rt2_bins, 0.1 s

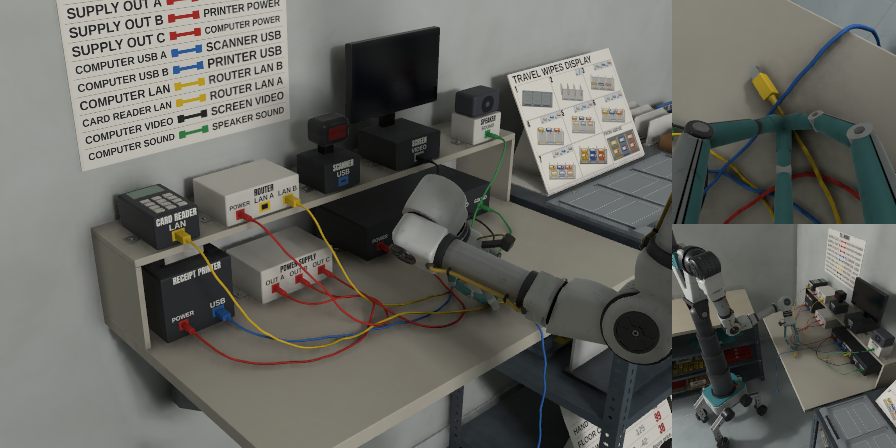R 353 -448 870, -25 -52 -82, 36 74 -57, 0, tips 0 -6 200, 5 2 201, -5 2 200. Base. Camera 125 842 1621, 35 -84 -42, -93 -38 -1

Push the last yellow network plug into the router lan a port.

0 128 128 127 127 128 128 255 128 131 127 124 126 126 132 126 126 128 128 128
